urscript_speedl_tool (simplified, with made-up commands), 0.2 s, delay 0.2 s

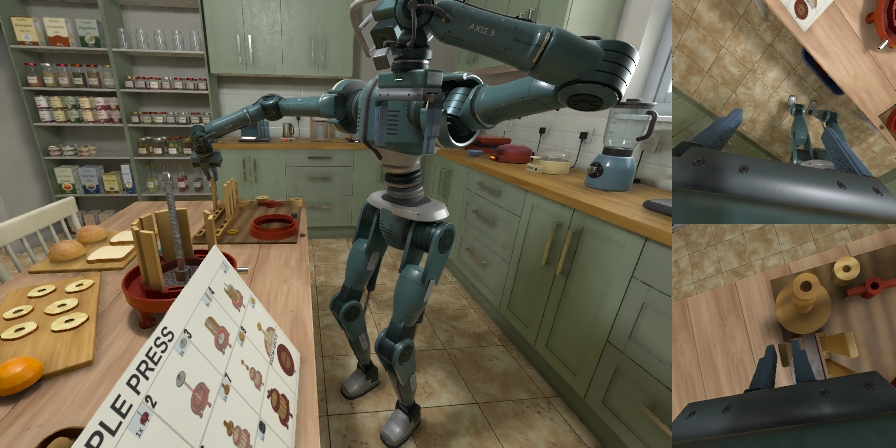R -524 316 1370, -2 89 46, 100 0 4, 22. L 126 71 617, 0 100 0, -58 0 81, 110. Base. Camera 490, 1 35 93, 100 -2 0

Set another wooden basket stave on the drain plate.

right: speedl(in_tool([-0.004, 0.001, 0.012, 0.00, 0.00, 0.00]), a=5)
right: rq_move(205)
left: speedl(in_tool([0.000, 0.000, 0.000, 0.00, 0.00, 0.00]), a=5)
left: rq_move(0)
set_base([0.000, 0.000, 0.00])
